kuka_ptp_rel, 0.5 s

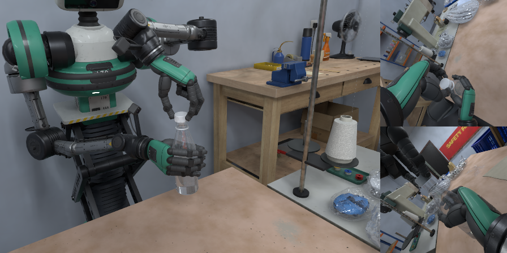R joints 16 1 -31 98 -20 -17 108, 573 87 167, 46 88 -8, 89 -46 7, 14, tips 17 35 121, 21 67 124, 4 61 122, -12 68 122, -27 89 109. L joints 104 15 -87 84 60 -112 104, 556 45 270, -4 5 -100, -71 -70 -1, 25, tips 15 -26 124, 23 -66 125, 6 -67 125, -10 -43 56, -22 -42 51. Torso joints 237. Camera 1102 -283 474, -79 51 -35, 55 83 -3

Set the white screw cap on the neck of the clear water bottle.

R: PTP_REL {A1 0.00, A2 -0.05, A3 -0.04, A4 0.08, A5 -0.06, A6 -0.09, A7 -0.03}
R: GRIP(0.0)
L: PTP_REL {A1 2.76, A2 3.83, A3 -5.24, A4 5.21, A5 2.77, A6 8.55, A7 -4.67}
L: GRIP(10.0)
